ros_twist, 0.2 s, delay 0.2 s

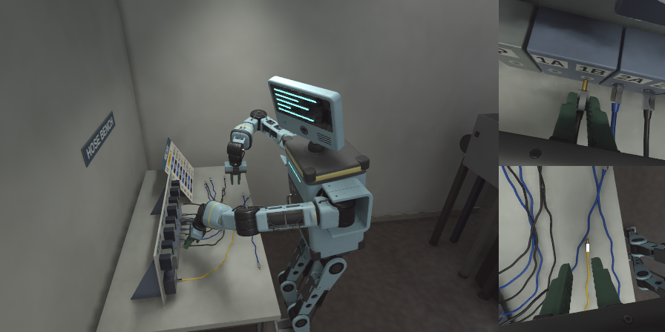R 325 -310 228, 0 -10 -100, -100 4 0, 24. L 593 -43 69, 52 0 -86, -3 -100 -2, 14. Base. Camera 480 1045 1085, -15 -86 -49, -99 16 1

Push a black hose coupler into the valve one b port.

right_twist: {linear: {x: 0.000, y: 0.000, z: 0.000}, angular: {x: 0.00, y: 0.00, z: 0.00}}
right_gripper: {position: 0.024}
left_twist: {linear: {x: 0.038, y: 0.009, z: 0.001}, angular: {x: 0.00, y: -0.06, z: 0.04}}
left_gripper: {position: 0.000}
cmd_vel: {linear: {x: 0.000, y: 0.000}, angular: {z: 0.00}}
